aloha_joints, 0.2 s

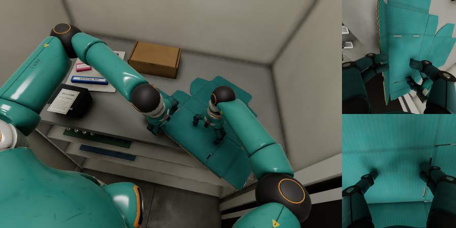R joints 98 30 -83 68 -87 81 -32, 545 -29 18, 2 -1 -100, 0 -100 1, 95, tips 0 -56 145, 12 56 146, -12 55 146. L joints 95 55 -73 127 -110 88 94, 432 98 105, 41 1 -91, 91 1 41, 40, tips 0 29 129, 12 -28 131, -12 -27 131. Torso joints 471. Base. Camera 156 -113 667, 45 32 -83, 66 -75 7
[1.664, 0.964, -1.275, 2.216, -1.916, 1.536, 1.635, 0.31, 0.000, 0.029, 0.129, 0.012, -0.028, 0.131, -0.012, -0.027, 0.131, 1.708, 0.517, -1.446, 1.183, -1.521, 1.406, -0.556, 0.75, 0.000, -0.056, 0.145, 0.012, 0.056, 0.146, -0.012, 0.055, 0.146, 0.471, 0.000, 0.000, 0.000]

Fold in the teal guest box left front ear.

[1.670, 0.965, -1.271, 2.210, -1.910, 1.539, 1.629, 0.32, 0.000, 0.029, 0.129, 0.012, -0.028, 0.131, -0.012, -0.027, 0.131, 1.696, 0.503, -1.462, 1.175, -1.536, 1.393, -0.552, 0.80, 0.000, -0.062, 0.146, 0.012, 0.056, 0.146, -0.012, 0.056, 0.147, 0.469, 0.000, 0.000, 0.000]
